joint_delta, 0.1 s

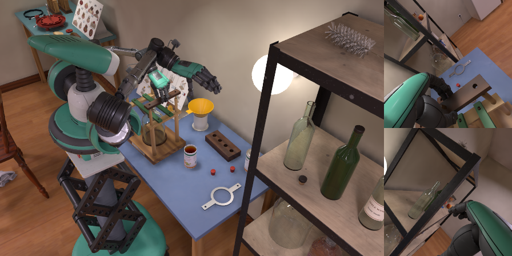R joints 27 142 21 129 -87 100 -85, 316 -358 1379, 22 -43 -88, 40 -78 48, 96, tips 15 -12 123, 21 106 124, 4 106 125, -13 107 122, -28 104 102. L joints 84 52 -73 125 97 -62 -16, 364 27 1097, 8 -3 -100, -9 100 -4, 27, tips 15 -26 124, 24 -69 125, 6 -69 125, -10 -43 56, -22 -42 51. Torso joints 325. Base. Camera -300 -1093 2045, 46 60 -66, 80 -60 1

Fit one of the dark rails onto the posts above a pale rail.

Rt500500500i500500500r500500500 L494501496501493505498485t502485496i499507498m499507497r500500500l501501501
